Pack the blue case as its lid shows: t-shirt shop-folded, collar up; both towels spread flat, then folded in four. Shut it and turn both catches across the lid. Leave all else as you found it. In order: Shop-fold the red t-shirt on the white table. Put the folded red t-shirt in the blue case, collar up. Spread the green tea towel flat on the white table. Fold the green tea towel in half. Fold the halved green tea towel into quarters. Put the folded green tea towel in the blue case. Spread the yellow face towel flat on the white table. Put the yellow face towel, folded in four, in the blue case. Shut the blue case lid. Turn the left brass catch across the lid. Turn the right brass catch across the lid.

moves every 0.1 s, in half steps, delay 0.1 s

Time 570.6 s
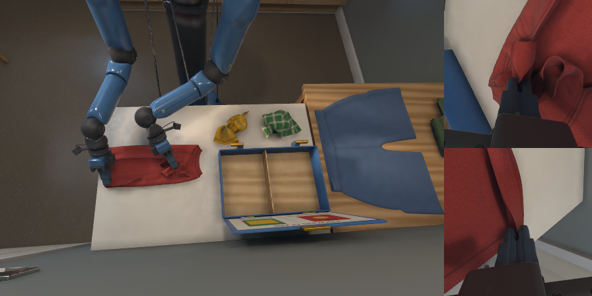C572 R401731287504571430504430429004e416685407 L467728305539571441462570560004e507683388

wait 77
R501500502506500500521 L499498504503500503522
R500500506513500500500 L496498508508500506500
R499498509519500500500 L496498508513500508500
R500498508521500502500 L495498510516498510500
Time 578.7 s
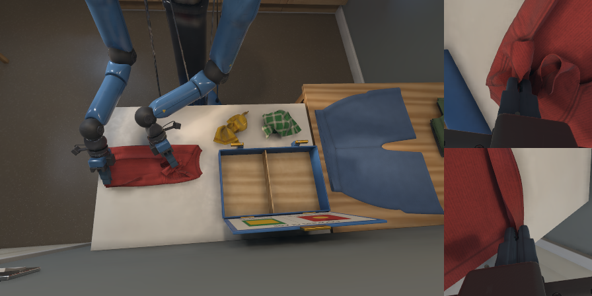C572 R401731288504576435504435424011e416685405 L466728306536575444460566563008e508683388

R500500506520500502500 L497498509516498510500
R500500506517500501500 L495498506511500509500
R500500506515500500500 L497500505511500507500
R502502506513500500500 L499500504510500505500
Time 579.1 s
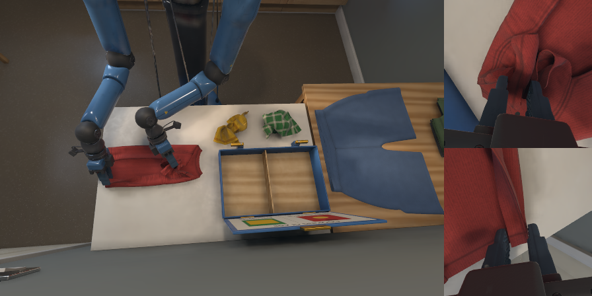C572 R401731290503584446505446416025e415684400 L465728308531582453455557569026e508683387

R502502506515500502500 L497500505511500507500
R500502506517500501500 L496502508514500510500
R500502508519500500500 L495504510518500511500
R501502510521500502500 L495504510521500512500
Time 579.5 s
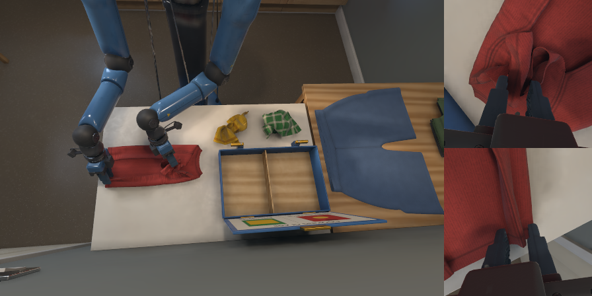C572 R401731291502590456505456410025e414684396 L465728309526589461452547574026e508682386

R502504512523500501500 L492504515521500514500
R500504515525500500500 L491504518522500516500
R499504517530498501500 L490504522524500516500
R500504521532498503500 L489502524526500517500
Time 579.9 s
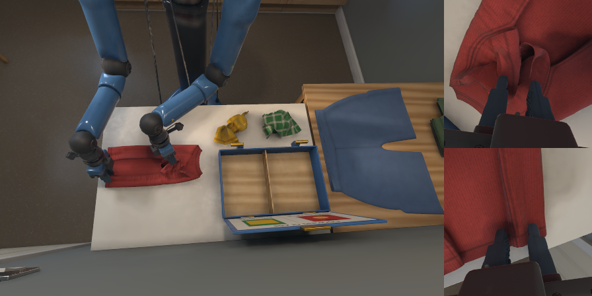C572 R401732294502596474505474404025e414682389 L463729312515596477448528580026e508682384

R500502525530500503500 L484502530526500517500
R497500530528500502500 L482500535524500516500
R497496532523500501500 L485494538518500511500
R497488532515500502500 L491484538510500505500
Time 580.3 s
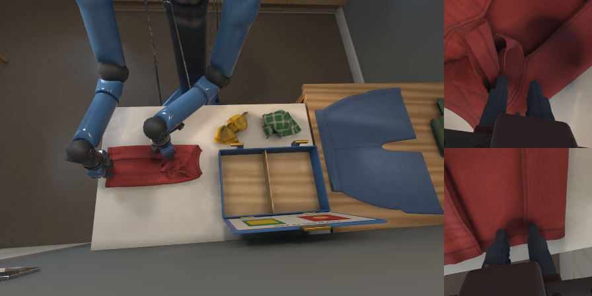C572 R401733300500600496506496400025e413680382 L459729319504600495446506584026e509682383

R500472525506500500500 L497472530
R500456515 L504462520
R500452508497500499500 L509462510497500497500
R499456504494500500500 L513464500492500496500
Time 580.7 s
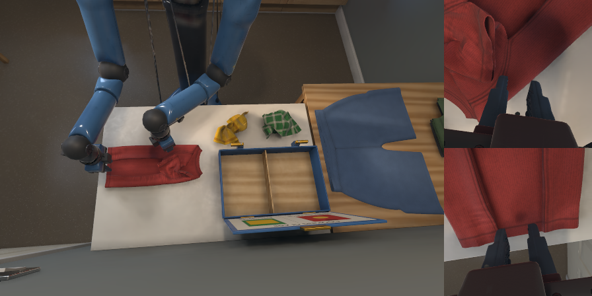C572 R401726304500600500506500400025e413680382 L459723325503600497445504584026e510682385

R499460503492500500500 L514466498489500493500
R499462503491500499500 L516468497489500491500
R501466502491500499500 L516472499489500493500
R501468502492500500500 L516474499489500493500
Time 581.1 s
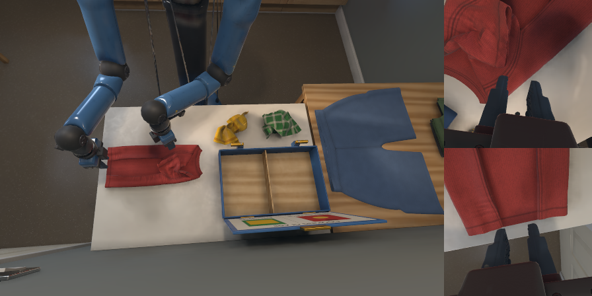C572 R401717305501600493506493400025e413681384 L463716325508599489446513583026e510683386

R500472500494500500500 L516478499489500493500
R500476500494500500500 L516482497492500494500
R499480498494500500500 L514486498492500496500
R499484498496500499500 L510488497493500498500
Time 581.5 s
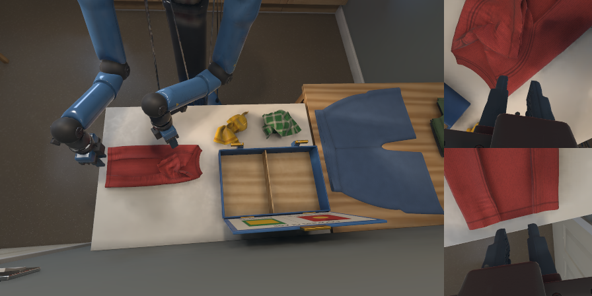C572 R401711305500599488506488401025e413681386 L466711324512598482447521582026e511683387

R500490500
L502498499
hold
hold
hold
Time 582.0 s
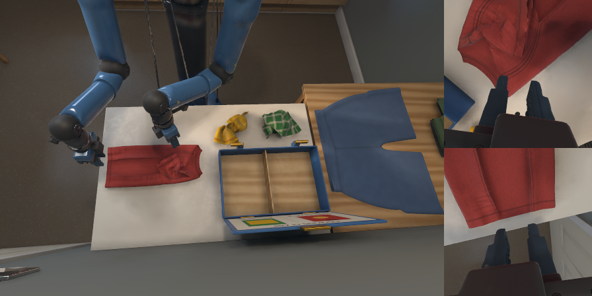C572 R401710305501599487506487401025e413681386 L467710324512597480447524581026e512683388

hold
R500494500 L500494500
R500482500e500482500 L500482500e498482501
R500468500e501466502 L500468500e500466500
R500464500e501462502 L498464501e500460500
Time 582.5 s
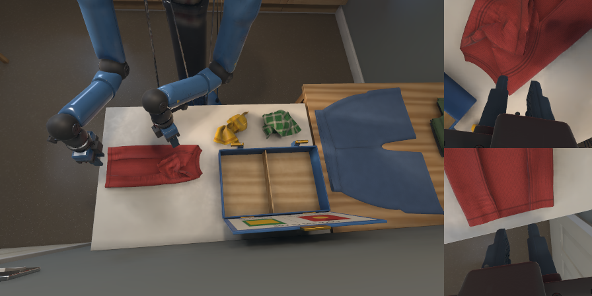C572 R401707305501599487506487401025e413680386 L467707324512597480447524581026e511682388

R501472502e501472502 L501474502e500470500
L501488502
hold
hold
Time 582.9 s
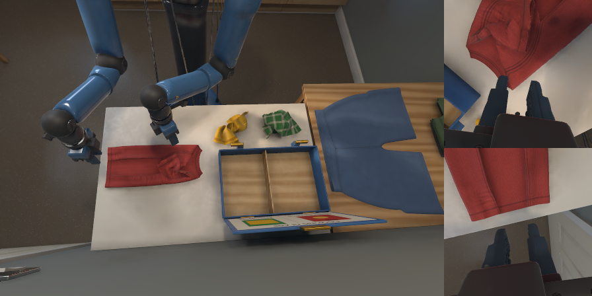C572 R401702305501599487506487401025e413674386 L467703324512597480447524581026e512676388

hold
L500498500
R500498500500502500509 L500498500500500500504
R502498499500504500500 L501498496500498500500
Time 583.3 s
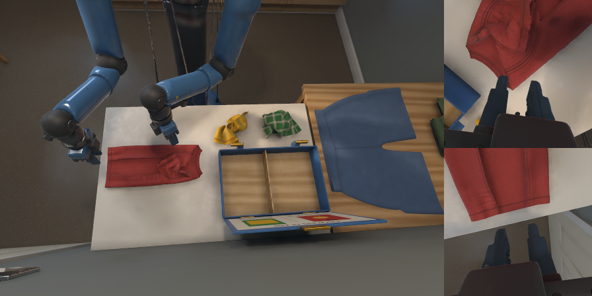C572 R401702305501599487506487401025e413674386 L467703324512597480447524581026e512676388

R502500499500508500500 L502500493
R500502500502512499500 L503500491503498501500
R500504500502514499500 L505500488503496501500
R500502500499516498500 L504500486501496502500
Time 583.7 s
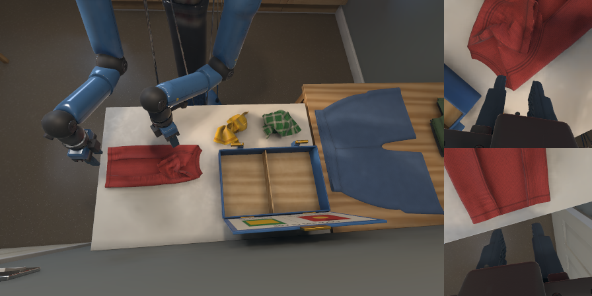C572 R401702305500599488499488401034e413674386 L468703322512597481445523581030e511676387

R500502500501518497500 L504502486501496502500
R500504500502520499500 L506502486503494501500
R502506499502522499500 L505502484503494503500
R500508500502524499500 L505504482503494503500
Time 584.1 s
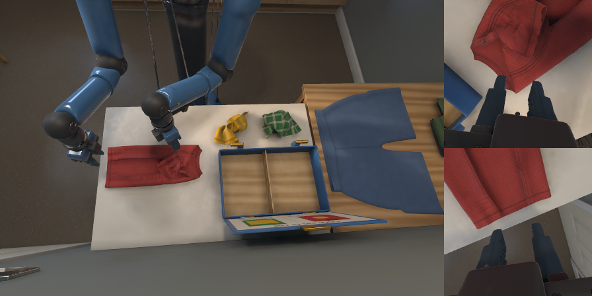C572 R401703305499599488484488402034e413674385 L469703319512598483442521579030e510675385

R499506498502524499500 L507504481503494503500
R499508498501524497500 L507506481503494503500
R502510499501526497500 L507508481503494503500
R500510500503528497500 L505508482503494503500
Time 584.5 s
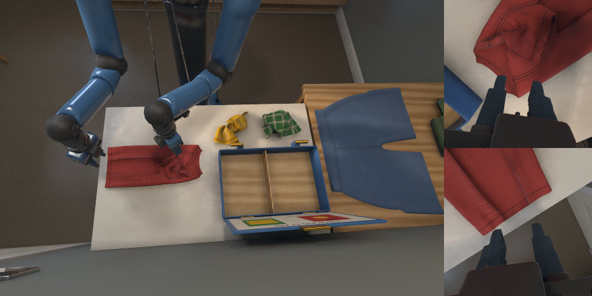C572 R401705304499599490466490407034e413673385 L470704315510599486438517576030e510675383

R500512500504530499500 L505508482503492503500
R500514500502532499500 L506510479503492503500
R502514499501532497500 L507514481503492503500
R502516499503532497500 L505514482503492503500
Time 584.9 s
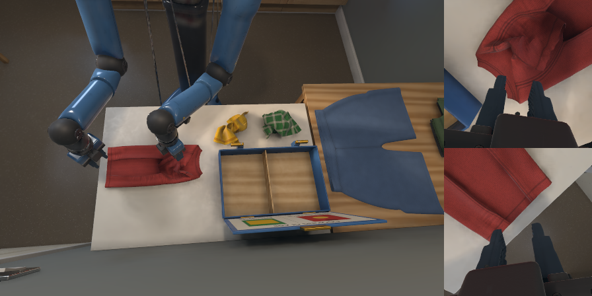C572 R401708304498600492445492417034e413673384 L471707310508599489433514573030e509674379

R502516499504532499500 L505514482503492503500
R500518500502532499500 L505516484505492503500
R500518500501532497500 L504516486506492505500
R501520502503534497500 L504516486504492505500
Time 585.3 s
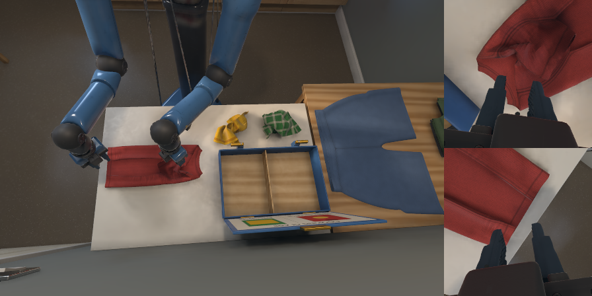C572 R401712304498600495426495433034e414673384 L472711307506600493429509569030e509673376

R500518500503534497500 L504518486503492503500
R502520499501532497500 L502518487503492503500
R502520499502532499500 L501518489503492503500
R501520502504532499500 L501518489504492505500
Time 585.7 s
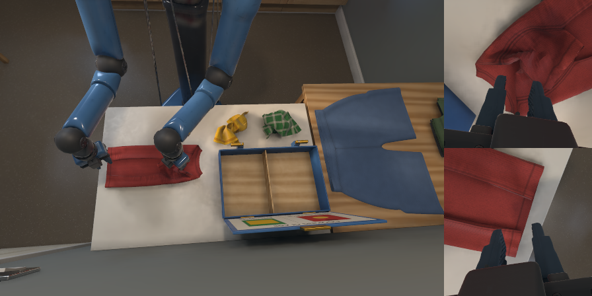C572 R402717304499600497411498454034e413673383 L473715304504600496424505565030e509672374

R500518500501532497500 L501518491504492505500
R500520500501530497500 L502518493503492503500
R501520502502528499500 L500518494503494503500
R501520502502520499500 L500516494503494501500
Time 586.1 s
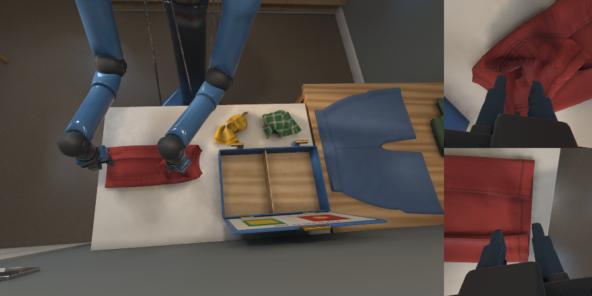C572 R402721304500600499403500476034e413673383 L473719302501600499420501560030e509672372

R500520500500512500500 L500518494
R500520500500508500500 L501522496500496500500
R501522502500506500500 L501522496498496501500
R500522500500506500500 L501522496498496501500
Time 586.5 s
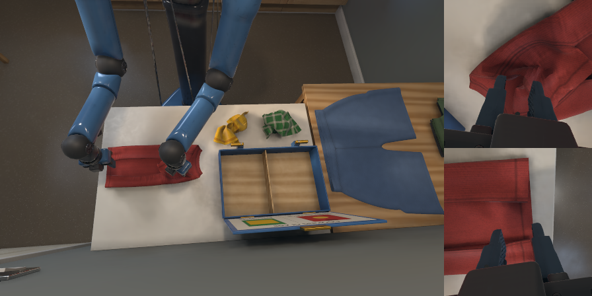C572 R402726304500600500401500486034e413673383 L473723300500600500418500557030e509671371

R500520500500506500500 L501520497500496500500
R500518500499506498500 L499520498
R500520500499506498500 L499518498500498500500
R500518500500506500500 L500518500500498500500
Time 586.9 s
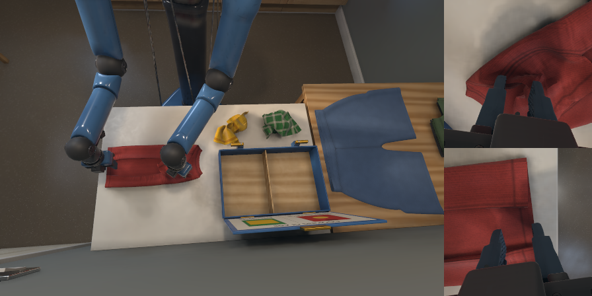C572 R402731304501600500400501490034e413673383 L473728300500600500417500556030e509671371

R500514500 L500514500500498500500
R500512500498504501500 L500512500500498500500
R500510500498504501500 L499510498
R501506502 L500506500
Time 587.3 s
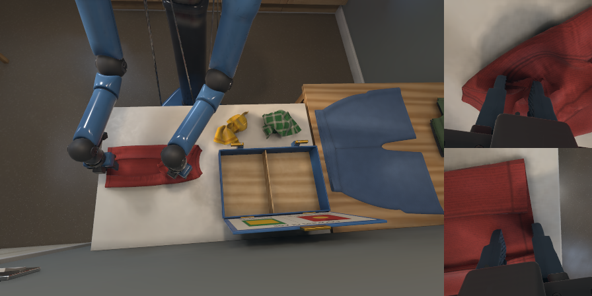C572 R402734304500600499400500494034e413673383 L473731299501600500416500554030e509671371

hold
L500500500
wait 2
R500502500 L500502500
R500504500 L500504500
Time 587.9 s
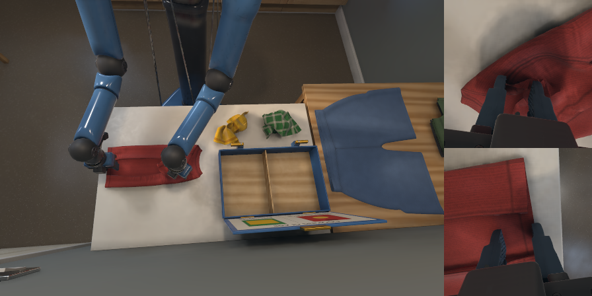C572 R402735304500600499400500494034e413673384 L473732299501600500416500554030e509671370

R500504500 L500504500
R500504500 L500504500
R500506500 L500504500
L500504500
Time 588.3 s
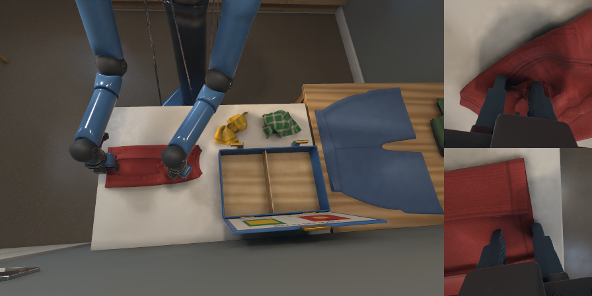C572 R402735304500600499400500494034e413673384 L473733299500600500416500554030e509671370

hold
L500502500
hold
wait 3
L500488500
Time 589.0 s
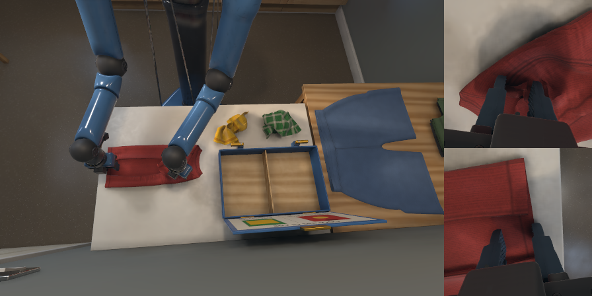C572 R402735304500600499400500494034e413673384 L473733299500600500416500554030e509671370

L501474502
L503466501500498500500
L503464503
L505460503
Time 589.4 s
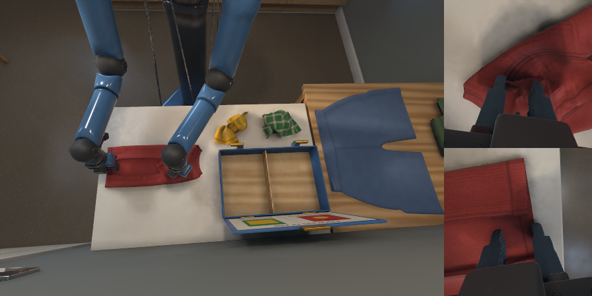C572 R402735304500600499400500494034e413673384 L473729300500600500416500554030e509671371

L509458503
L512460505498500501500
L517464507496498501500
L526466509496496499500
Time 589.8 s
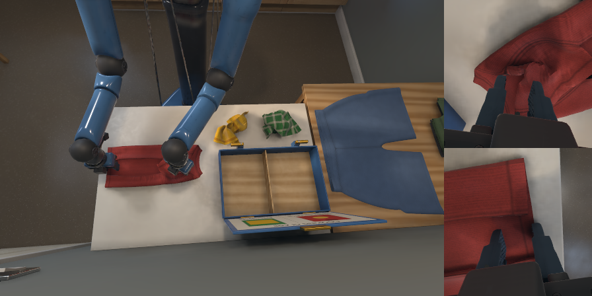C572 R402735304500600499400500494034e413673384 L475720301500600499416501554030e510672372

L537468510496494499500
L548470514494494500500
L560472517492494500500
L569474518491494499500
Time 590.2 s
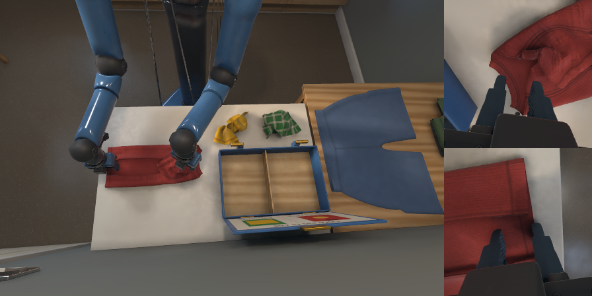C572 R402735304500600499400500494034e413673384 L483712303500600495413503550030e514674377

L576476520491494499500
L577480520492494500500
L577486518492494500500
L572490517494492500500
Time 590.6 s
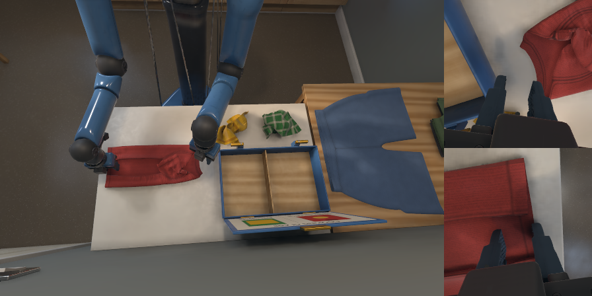C572 R402735304500600499400500494034e413673384 L500707308500599488411506546030e520677387

L570494518497492499500
L570496516497492499500
L568496517497492499500
L565494515498492501500
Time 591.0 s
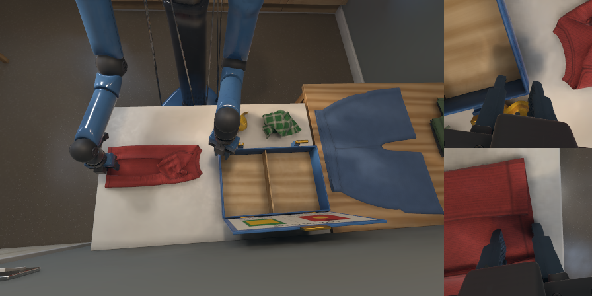C572 R402735304500600499400500494034e413673384 L516705312500599484409507540030e524678394

L565496513498494501500
L563498514497494499500
L560498513496494499500
L556498512498494501500
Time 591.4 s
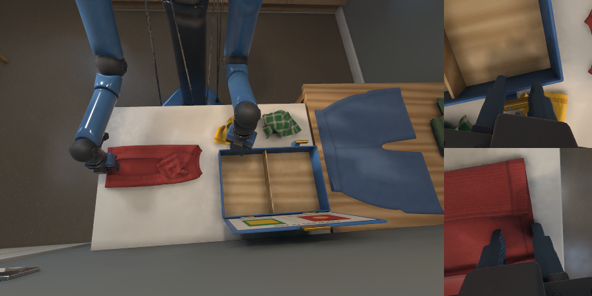C572 R402735304500600499400500494034e413673384 L530704315501598482407507535030e525678399

L554498511498494501500
L551498509498494501500
L547498509498494501500
L540498508
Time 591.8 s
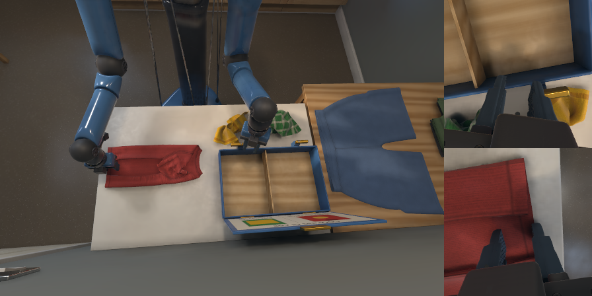C572 R402735304500600499400500494034e413673384 L542704318500598480405507531030e525678400

L536500508499496498500
L531500505499496498500
L525500505
L513500502500498500500
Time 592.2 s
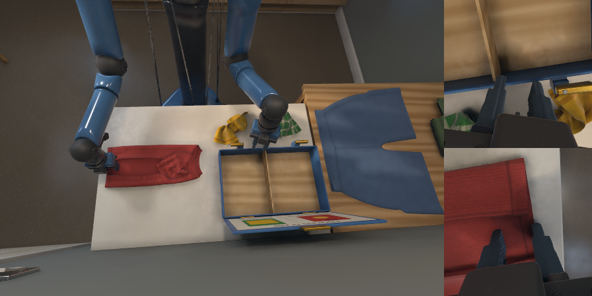C572 R402735304500600499400500494034e413673384 L550704319501598479404507528030e525678400

hold
hold
hold
hold
R500506500502500499492
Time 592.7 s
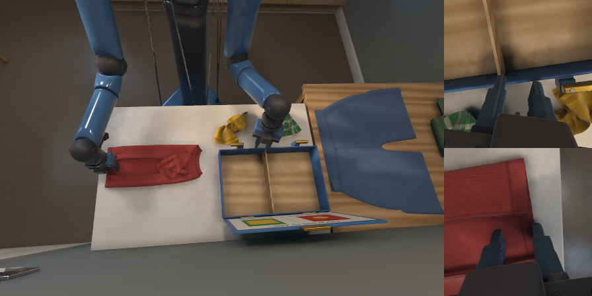C572 R402735304500600499400500494034e413673384 L552704320501598479404507527030e525678400

hold
R500506500500500500500
hold
R501506502500500500492
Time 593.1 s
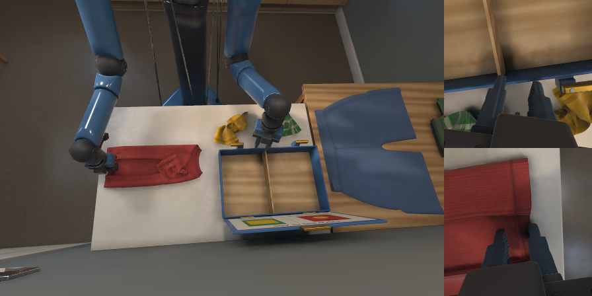C572 R402735304500600500400500494026e413673383 L552704320501598479404507527030e525678400

hold
R501506502500500500492
hold
R501506502502500499496
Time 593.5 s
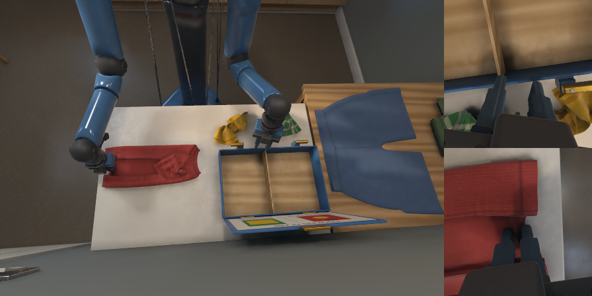C572 R402735304500600499400500494011e413673383 L552704320501598479404507527030e525678400

hold
R500506500500500500497
hold
hold
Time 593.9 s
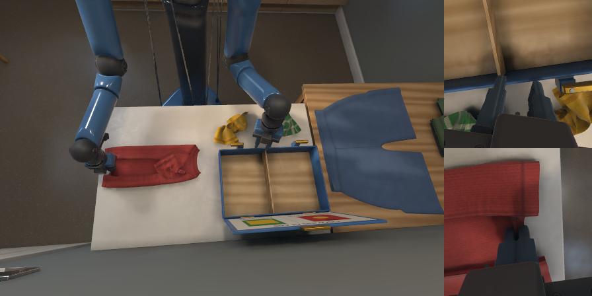C572 R402735304500600500400500494004e413673383 L552704320501598479404507527030e525678400

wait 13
R501498502
R503488501
R504476501501500502500
R507468502
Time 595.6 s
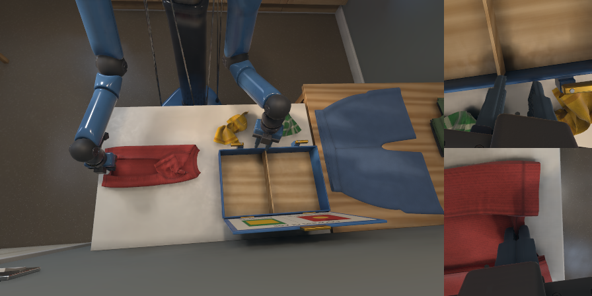C572 R402734304500600500400500494004e413673384 L552704320501598479404507527030e525678400

R509462501501500502500
R513460502501500504500
R517458501499500504500
R520458502500500506500
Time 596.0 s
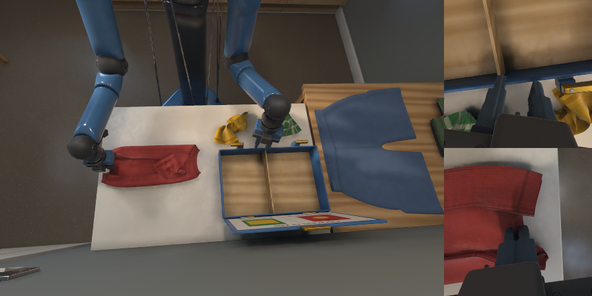C572 R404726304498600500400498494004e414673384 L552704320501598479404507527030e525678400

R526456502498500507500
R532454501497500509500
R539456503497500509500
R541460504497500509500
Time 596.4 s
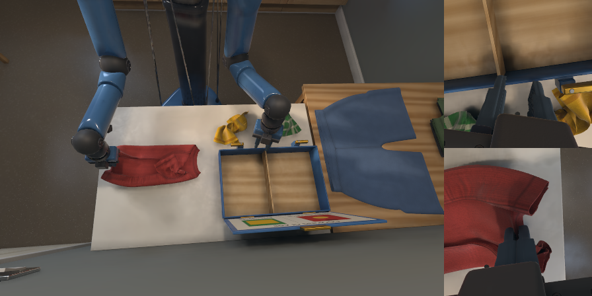C572 R410717305492600498400492495004e417673384 L552704319501598479404507527030e525678400

R543468503499500509500
R542472501499500509500
R542476501497500509500
R543480503497500511500
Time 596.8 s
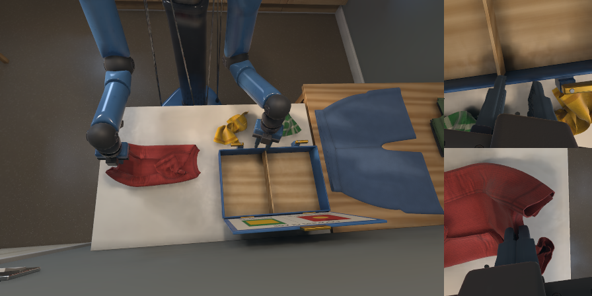C572 R419709305485599496401485495004e420673384 L552704320501598479404507527030e525678400

R543482503499500511500
R540484502499500509500
R536488501498500507500
R532492501500500506500
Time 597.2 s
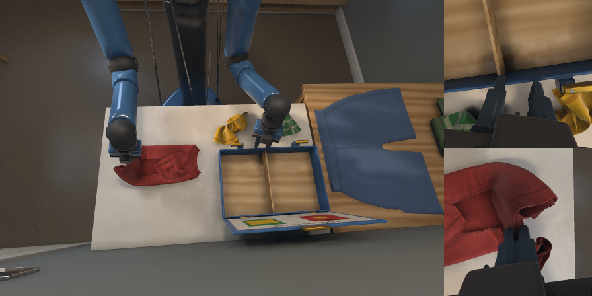C572 R428705306477597494403477495004e424673383 L552704320501598479404507527030e525678400

R526494502499500504500
R521496502499500504500
R511498501
R504500501
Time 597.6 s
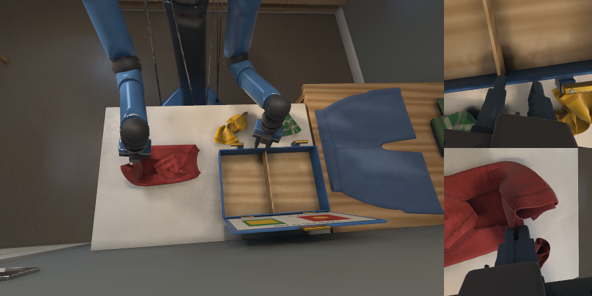C572 R434704306473596494404473495004e427672382 L552704320501598479404507527030e525678400

hold
hold
hold
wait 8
R509500501499500503500
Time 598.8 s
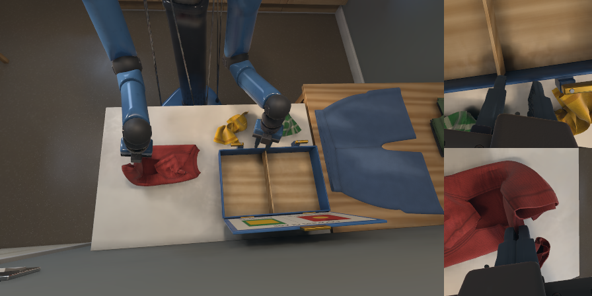C572 R435704306473596494404473495004e427672382 L552704320501598479404507527030e525678400

R521500502500500506500
R530502501500500508500
R536504501500500508500
R540508502500500508500
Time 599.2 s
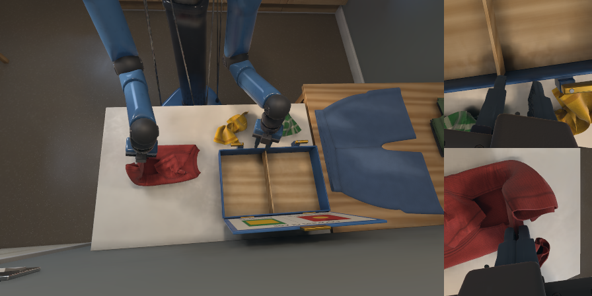C572 R439704306470595494405469495004e430672382 L552704320501598479404507527030e525678400

R543508503499500511500
R547510504500500513500
R549512503500500515500
R551516503500500515500
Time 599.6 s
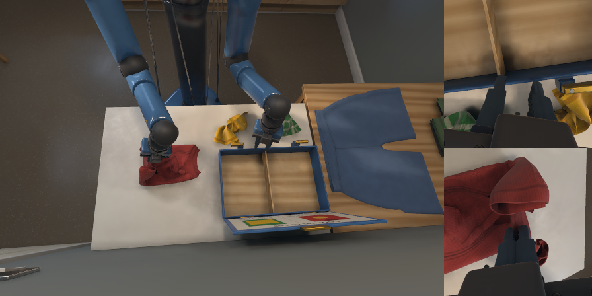C572 R448706307462592494408462495004e435670380 L552704320501598479404507527030e525678400

R551520503500500515500
R549522503500500515500
R547524504500500515500
R545526503502502512500
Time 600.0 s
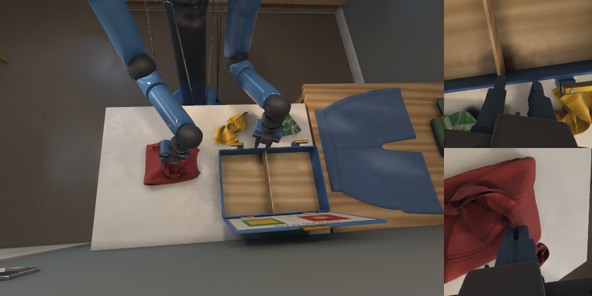C572 R460710308451587494413451495004e443666376 L552704320501598479404507527030e525678400

R542530501502502512500
R539532503502500512500
R534532502501500510500
R530530501500500508500
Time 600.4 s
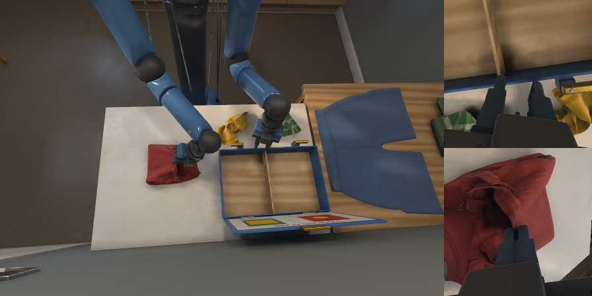C572 R469717308442582496419442495004e452661372 L552704320501598479404507527030e525678400

R526526502500500508500
R520522502500500506500
R515518502501500504500
R509510501501500502500
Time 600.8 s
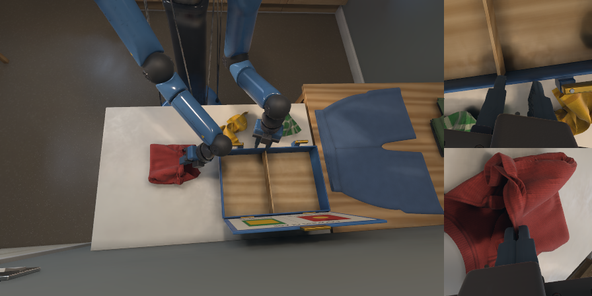C572 R475723308437578496423437496004e460653367 L552704320501598479404507527030e525678400

hold
hold
hold
hold
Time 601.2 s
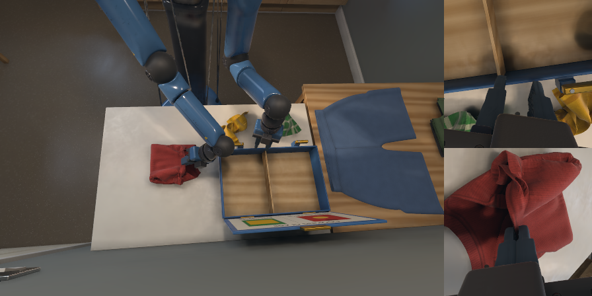C572 R476725309437577496423436495004e462651365 L552704320501598479404507527030e525678400

hold
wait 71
R504502501
R509504501
R513504500
